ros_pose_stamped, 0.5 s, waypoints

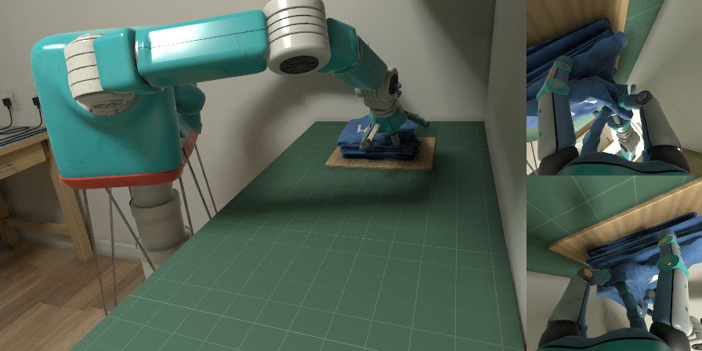R 609 3 77, 34 57 -74, -7 80 59, 0, tips 0 -8 121, 78 0 121, 0 6 121, -78 0 121. L 642 137 120, 20 -79 -58, 98 20 6, 0, tips 0 8 119, 75 0 122, 0 -6 119, -75 0 122. Base. Camera 305 -949 393, -2 93 -37, 99 -2 -11
right_pose: {position: {x: 0.6088, y: 0.0028, z: 0.0765}, orientation: {x: 0.021, y: 0.933, z: 0.312, w: 0.177}}
right_gripper: {position: 0.0001}
right_thumb: {thumb_x: 0.0000, thumb_y: -0.0080, thumb_z: 0.1210}
right_index: {index_x: 0.0779, index_y: 0.0000, index_z: 0.1213}
right_middle: {middle_x: 0.0000, middle_y: 0.0055, middle_z: 0.1211}
right_ring: {ring_x: -0.0779, ring_y: 0.0000, ring_z: 0.1213}
left_pose: {position: {x: 0.6425, y: 0.1366, z: 0.1204}, orientation: {x: 0.571, y: 0.682, z: -0.268, w: 0.370}}
left_gripper: {position: 0.0004}
left_thumb: {thumb_x: 0.0000, thumb_y: 0.0078, thumb_z: 0.1193}
left_index: {index_x: 0.0748, index_y: 0.0000, index_z: 0.1218}
left_middle: {middle_x: 0.0000, middle_y: -0.0061, middle_z: 0.1189}
left_ring: {ring_x: -0.0750, ring_y: 0.0000, ring_z: 0.1218}
base: {forward: 0.0000, left: 0.0000, turn_left: 0.000}

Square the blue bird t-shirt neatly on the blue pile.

right_pose: {position: {x: 0.6088, y: 0.0028, z: 0.0768}, orientation: {x: 0.021, y: 0.933, z: 0.312, w: 0.177}}
right_gripper: {position: 0.0000}
right_thumb: {thumb_x: 0.0000, thumb_y: 0.0190, thumb_z: 0.0976}
right_index: {index_x: 0.0782, index_y: 0.0000, index_z: 0.1211}
right_middle: {middle_x: 0.0000, middle_y: -0.0308, middle_z: 0.0812}
right_ring: {ring_x: -0.0784, ring_y: 0.0000, ring_z: 0.1210}
left_pose: {position: {x: 0.6485, y: 0.1332, z: 0.1060}, orientation: {x: 0.582, y: 0.699, z: -0.248, w: 0.333}}
left_gripper: {position: 0.0000}
left_thumb: {thumb_x: 0.0000, thumb_y: -0.0158, thumb_z: 0.0995}
left_index: {index_x: 0.0743, index_y: 0.0000, index_z: 0.1220}
left_middle: {middle_x: 0.0000, middle_y: 0.0260, middle_z: 0.0860}
left_ring: {ring_x: -0.0758, ring_y: 0.0000, ring_z: 0.1217}
base: {forward: 0.0003, left: 0.0000, turn_left: 0.000}
